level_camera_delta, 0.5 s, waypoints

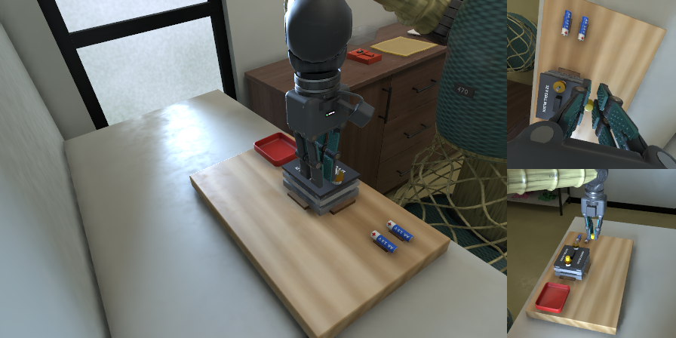R 71 343 444, 1 100 0, -85 1 -52, 14. Camera 504, -7 60 80, 99 11 0

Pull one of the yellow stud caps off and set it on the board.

R429547450499500501487
